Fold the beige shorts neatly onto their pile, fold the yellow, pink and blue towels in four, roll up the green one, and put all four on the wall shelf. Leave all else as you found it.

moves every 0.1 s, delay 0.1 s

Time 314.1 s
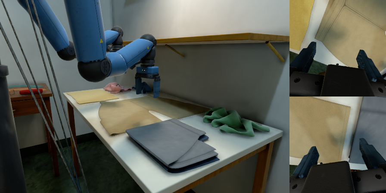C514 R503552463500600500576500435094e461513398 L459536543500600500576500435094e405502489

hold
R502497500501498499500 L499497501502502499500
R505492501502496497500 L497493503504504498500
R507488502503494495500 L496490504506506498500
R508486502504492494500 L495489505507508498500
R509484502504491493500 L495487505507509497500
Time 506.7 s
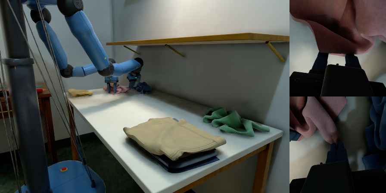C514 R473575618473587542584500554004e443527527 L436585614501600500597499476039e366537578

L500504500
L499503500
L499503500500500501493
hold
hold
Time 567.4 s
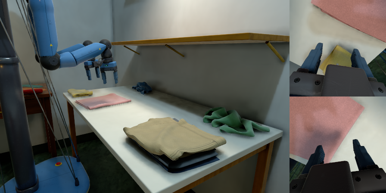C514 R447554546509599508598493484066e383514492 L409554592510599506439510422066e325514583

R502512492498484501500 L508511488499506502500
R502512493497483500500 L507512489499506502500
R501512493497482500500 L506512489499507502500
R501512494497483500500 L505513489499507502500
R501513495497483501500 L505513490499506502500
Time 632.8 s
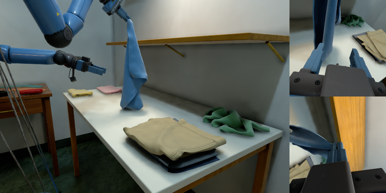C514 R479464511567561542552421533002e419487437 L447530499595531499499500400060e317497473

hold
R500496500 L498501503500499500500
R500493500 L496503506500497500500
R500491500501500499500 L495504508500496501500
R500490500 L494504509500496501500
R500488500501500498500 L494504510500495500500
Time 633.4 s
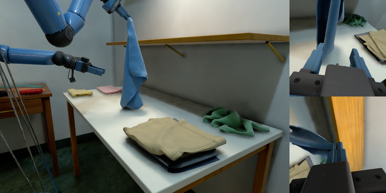C514 R479462511567561543552421532002e420487438 L446531501595531503503500400060e316496473

R500487500 L493505511500494500500
R501487500 L492506511499494501500
R501486500500500499500 L492507511499494501500
R501486500501500498500 L492507512500493501500
R500486500 L492506513500493501500
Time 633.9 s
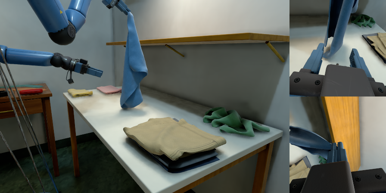C514 R480455511568559543550419532002e421484442 L442534507594532512513499401060e314496472

R500487500501500499500 L492505512500494500500
R501487500501500498500 L493505511500494500500
R501488500 L493505510500495501500
R500489500 L494505509500495501500
R500491500501500499500 L494505508500495501500
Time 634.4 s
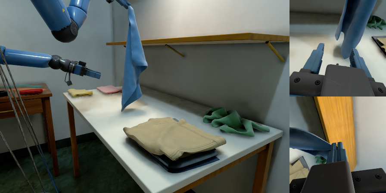C514 R480449511570557544548418530002e423482445 L438537513592533522523499403060e313496471

R500492501 L495503506
R500495500 L497501504500498500500
hold
hold
L500500500
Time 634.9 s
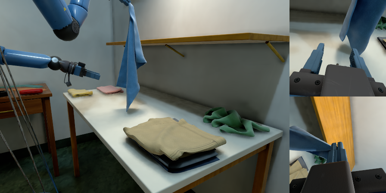C514 R480445511570556544547417530002e423480447 L436538517590534528529500404060e313496470

hold
hold
hold
hold
hold
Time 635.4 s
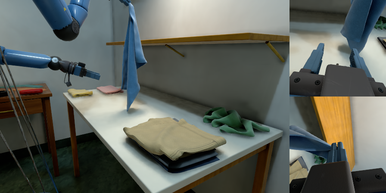C514 R480445511570556544547417530002e423480447 L436538517590534528529500404060e313496470

hold
hold
hold
hold
hold
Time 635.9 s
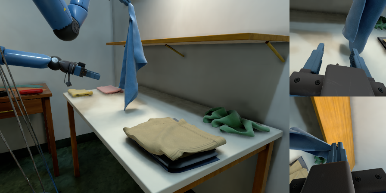C514 R480445511570556544547417530002e423480447 L436538517590534528529500404060e313496470

hold
hold
hold
hold
hold
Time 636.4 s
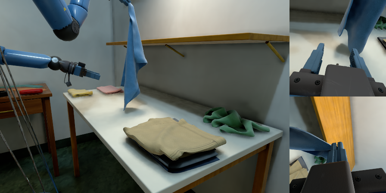C514 R480445511570556544547417530002e423480447 L436538517590534528529500404060e313496470

hold
hold
hold
hold
hold
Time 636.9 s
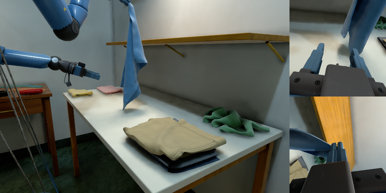C514 R480445511570556544547417530002e423480447 L436538517590534528529500404060e313496470

hold
hold
hold
hold
hold
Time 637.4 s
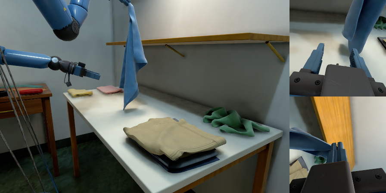C514 R480445511570556544547417530002e423480447 L436538517590534528529500404060e313496470

hold
hold
hold
hold
hold
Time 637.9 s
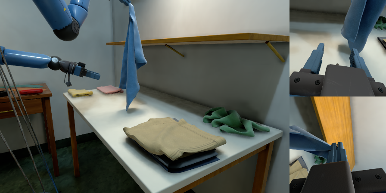C514 R480445511570556544547417530002e423480447 L436538517590534528529500404060e313496470

hold
hold
hold
hold
hold
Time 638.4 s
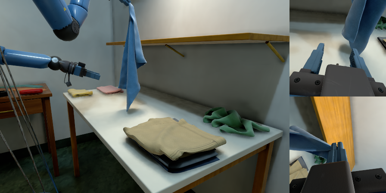C514 R480445511570556544547417530002e423480447 L436538517590534528529500404060e313496470

hold
hold
hold
hold
hold
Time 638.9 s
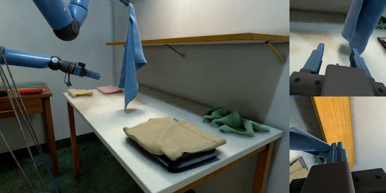C514 R480445511570556544547417530002e423480447 L436538517590534528529500404060e313496470

hold
hold
hold
hold
hold
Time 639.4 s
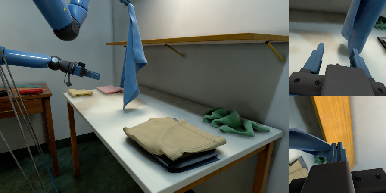C514 R480445511570556544547417530002e423480447 L436538517590534528529500404060e313496470

hold
hold
hold
hold
hold
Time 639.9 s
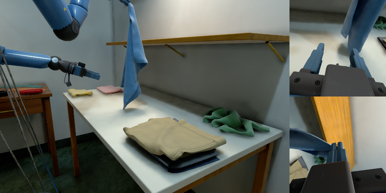C514 R480445511570556544547417530002e423480447 L436538517590534528529500404060e313496470

hold
hold
hold
hold
hold
